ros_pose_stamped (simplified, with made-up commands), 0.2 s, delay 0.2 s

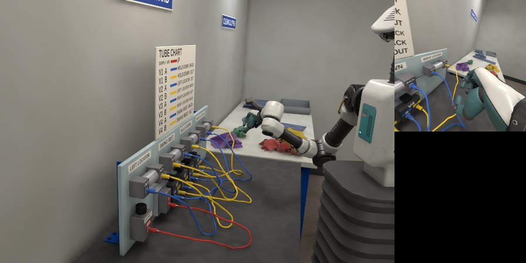R 380 -484 1115, 48 -34 -81, -14 -94 31, 10, tips 18 29 106, 18 65 108, 6 43 74, -10 40 66, -21 39 60. Base. Camera 596 1033 1510, -1 -96 -26, -100 0 3
pose: {position: {x: 0.3800, y: -0.4838, z: 1.1154}, orientation: {x: 0.950, y: -0.029, z: 0.259, w: 0.172}}
gripper: {position: 0.0103}
thumb: {thumb_x: 0.0175, thumb_y: 0.0289, thumb_z: 0.1062}
index: {index_x: 0.0178, index_y: 0.0651, index_z: 0.1075}
middle: {middle_x: 0.0061, middle_y: 0.0434, middle_z: 0.0743}
ring: {ring_x: -0.0098, ring_y: 0.0401, ring_z: 0.0660}
little: {little_x: -0.0211, little_y: 0.0389, little_z: 0.0598}
base: {forward: 0.0000, left: 0.0000, turn_left: 0.000}

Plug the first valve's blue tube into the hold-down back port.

finished: true
